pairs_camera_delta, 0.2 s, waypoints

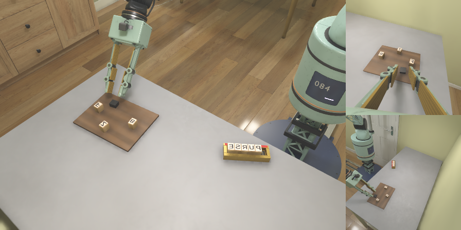R -200 -95 990, -27 96 9, -91 -28 29, 41. Base. Camera 730, -2 -67 -74

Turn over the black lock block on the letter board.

position x=-2 y=+14 z=+7 rotation rx=+0.1 ry=-0.1 rz=+0.4 | base forward=+0 left=+0 turn_left=+0.0
